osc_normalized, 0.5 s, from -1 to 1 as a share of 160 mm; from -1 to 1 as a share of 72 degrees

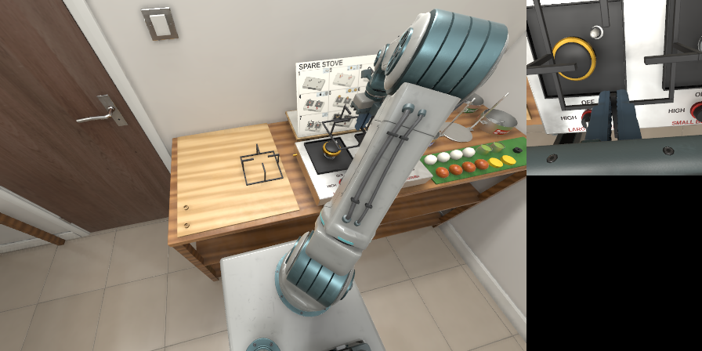R 468 -337 236, -1 0 -100, -1 -100 0, 5. Base. Head -14 54. Camera -6 133 728, 57 -14 -81, -24 -97 0

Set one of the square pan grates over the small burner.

[-0.098, -0.739, -0.042, 0.001, -0.003, -0.005, 0.99, 0.000, 0.000, 0.000, 0.000, 0.000]
